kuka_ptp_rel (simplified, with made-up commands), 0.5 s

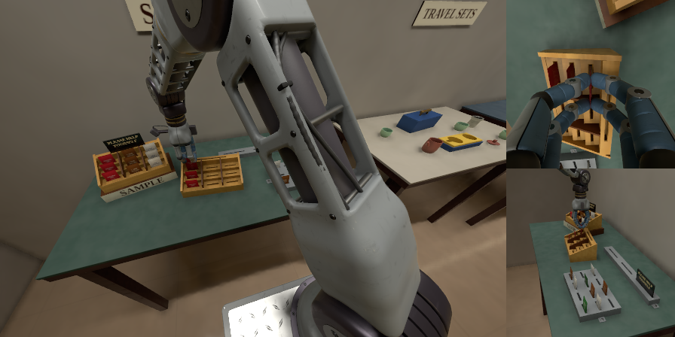R joints -26 36 88 0 55 31, 853 267 119, 1 0 -100, 100 -9 1, 0, tips 19 -6 146, 18 7 146, -18 6 147, -18 -7 146. Torso joints 370. Camera 306 168 527, 71 -20 -68, -27 -96 0

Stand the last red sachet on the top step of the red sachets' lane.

PTP_REL {A1 0.02, A2 1.17, A3 0.64, A4 -0.01, A5 -1.82, A6 0.00}
GRIP(0.1)
